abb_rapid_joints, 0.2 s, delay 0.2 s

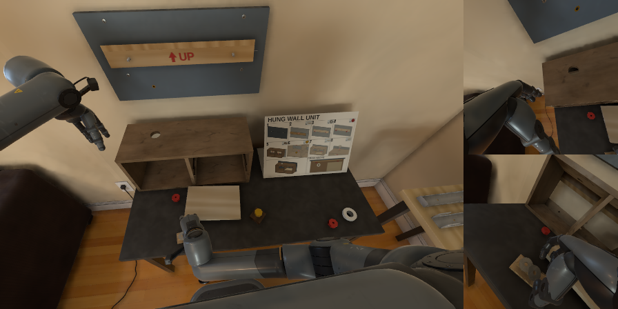R joints 18 12 -83 78 -22 -57 90, 371 118 32, 1 8 -100, 98 22 3, 25, tips 17 18 108, 27 75 109, 6 44 75, -13 40 67. L joints 46 73 -43 104 73 -85 63, 577 322 376, -36 -20 -91, -83 -38 41, 96, tips 17 13 122, 29 -106 123, 6 -107 125, -18 -107 121. Torso joints 701. Base. Head -9 52. Camera 125 -11 809, 61 -9 -78, -15 -99 0
T_ROB_R: MoveAbsJ [17.7,11.6,-83.2,78.5,-22.2,-57.3,89.6], vmax, fine, tool0;
T_ROB_R: g_MoveTo 25.3;
T_ROB_R: Set_thumb [17.5,17.7,107.8];
T_ROB_R: Set_index [26.6,75.2,109.0];
T_ROB_R: Set_middle [5.6,43.9,75.2];
T_ROB_R: Set_ring [-13.1,40.2,66.9];
T_ROB_L: MoveAbsJ [46.2,73.1,-43.4,103.6,72.5,-85.4,63.1], vmax, fine, tool0;
T_ROB_L: g_MoveTo 96.0;
T_ROB_L: Set_thumb [16.9,12.7,122.0];
T_ROB_L: Set_index [29.1,-106.0,123.5];
T_ROB_L: Set_middle [5.6,-106.9,124.6];
T_ROB_L: Set_ring [-18.0,-107.0,121.0];
Set_torso [701.0];
Set_base [0.0,0.0,0.0];
Set_head [-8.7,51.7];

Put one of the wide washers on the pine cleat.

T_ROB_R: MoveAbsJ [17.3,10.4,-83.6,74.5,-23.6,-54.9,91.5], vmax, fine, tool0;
T_ROB_R: Set_thumb [17.5,17.0,107.8];
T_ROB_R: Set_index [27.0,75.2,108.9];
T_ROB_R: Set_middle [5.6,43.9,75.3];
T_ROB_R: Set_ring [-13.1,40.2,67.0];
